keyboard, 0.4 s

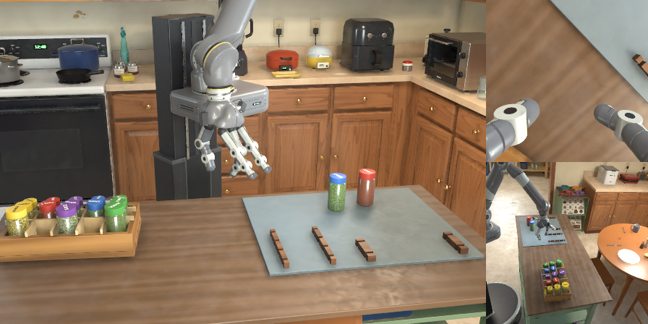R -54 488 1288, 3 100 -3, 76 -4 -65, 55, tips 0 -41 176, 30 122 159, 0 38 178, -30 125 157. Base. Camera 660, 0 35 94, 100 0 0

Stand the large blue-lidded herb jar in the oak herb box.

> d115 f2 w34
